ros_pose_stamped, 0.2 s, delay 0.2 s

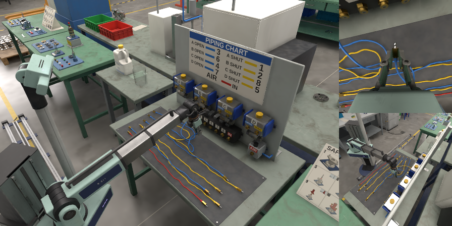R 526 689 91, 18 20 -96, 75 -66 0, 14. Base. Camera 750 -449 1125, -27 75 -61, 95 31 -4
pose: {position: {x: 0.5257, y: 0.6890, z: 0.0906}, orientation: {x: -0.903, y: -0.408, z: -0.124, w: 0.053}}
gripper: {position: 0.0145}
base: {forward: 0.0000, left: 0.0000, turn_left: 0.000}

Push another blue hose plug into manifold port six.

pose: {position: {x: 0.5549, y: 0.7421, z: 0.0660}, orientation: {x: -0.866, y: -0.481, z: -0.122, w: 0.066}}
gripper: {position: 0.0000}
base: {forward: -0.0001, left: 0.0000, turn_left: 0.000}
